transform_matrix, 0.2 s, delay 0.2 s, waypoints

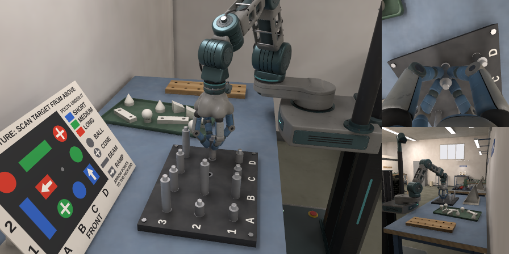R 387 350 79, 0 1 -100, -44 90 1, 16, tips 0 -17 157, 18 0 157, 0 18 157, -17 0 157. Base. Camera 296 1174 571, 16 -87 -47, -98 -18 0
matrix: -0.897 -0.443 -0.002 0.387 -0.443 0.897 0.012 0.350 -0.004 0.012 -1.000 0.079; gripper: 0.016; thumb: 0.000 -0.017 0.157; index: 0.018 0.000 0.157; middle: 0.000 0.018 0.157; ring: -0.017 0.000 0.157
base: 0.000 0.000 0.000

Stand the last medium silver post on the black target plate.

matrix: -0.898 -0.439 0.001 0.387 -0.439 0.898 0.004 0.350 -0.003 0.003 -1.000 0.071; gripper: 0.002; thumb: 0.000 -0.006 0.152; index: 0.001 0.000 0.147; middle: 0.000 0.000 0.148; ring: -0.001 0.000 0.148
